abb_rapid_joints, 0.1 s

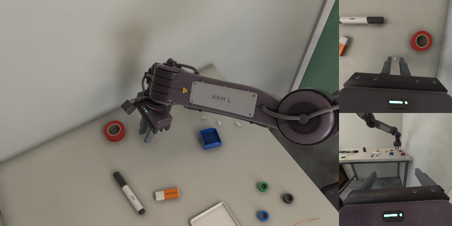R joints 61 44 -121 73 34 61 -116, 452 -83 110, -7 100 -7, 99 8 10, 110. L joints 27 52 1 36 -49 -59 -60, 415 729 38, -9 36 -93, 97 22 0, 22. Torso joints 801. Camera -51 748 825, 54 -11 -83, -30 -95 -7
T_ROB_R: MoveAbsJ [61.4,44.2,-120.9,72.7,34.5,60.9,-116.1], vmax, fine, tool0;
T_ROB_R: g_MoveTo 110.0;
T_ROB_L: MoveAbsJ [26.6,52.0,1.4,35.9,-49.0,-59.2,-59.6], vmax, fine, tool0;
T_ROB_L: g_MoveTo 22.1;
Set_torso [800.9];

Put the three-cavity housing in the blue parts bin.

T_ROB_L: MoveAbsJ [27.9,51.6,-0.4,32.8,-46.0,-57.2,-62.7], vmax, fine, tool0;
